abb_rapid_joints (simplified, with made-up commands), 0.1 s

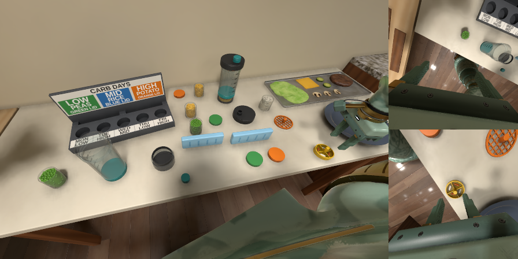R joints 107 123 -109 110 -130 99 -102, 190 -604 95, 1 -1 -100, 87 -50 1, 44. L joints 138 62 -110 103 160 -130 88, 419 342 356, 0 0 -100, 0 -100 0, 110. Torso joints 360. Base. Head -26 51. Camera 126 -33 530, 56 -28 -78, -44 -90 0
T_ROB_R: MoveAbsJ [106.7,123.1,-108.8,110.3,-129.7,99.2,-101.7], v10, fine, tool0;
T_ROB_R: g_MoveTo 44.1;
T_ROB_L: MoveAbsJ [138.2,61.7,-109.7,103.3,159.9,-129.6,87.6], v10, fine, tool0;
T_ROB_L: g_MoveTo 110.0;
Set_torso [359.7];
Set_base [0.0,0.0,0.0];
Set_head [-26.0,51.1];

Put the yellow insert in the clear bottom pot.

T_ROB_R: MoveAbsJ [107.3,121.6,-111.6,108.3,-129.6,97.0,-100.7], v150, fine, tool0;
T_ROB_L: MoveAbsJ [138.1,61.6,-109.7,103.2,159.9,-129.5,87.6], v10, fine, tool0;
Set_base [-0.1,-0.1,0.0];
